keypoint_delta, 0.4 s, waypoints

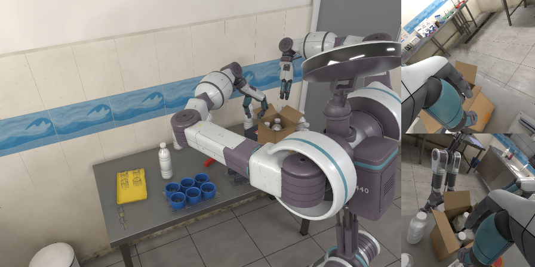R 427 789 1547, 1 100 0, -33 0 -94, 44, tips 21 26 153, 29 91 154, 6 91 154. L 230 803 1360, 1 100 0, -100 1 5, 29, tips 21 -33 153, 29 -83 155, 5 -82 155. Base. Camera 1942, -3 55 83, 100 5 0

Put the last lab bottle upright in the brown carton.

R561516514534501491464501510t500493500i500506500m500506500 L500500500504500500495501500t500500500i500500500m500500500 B500500500
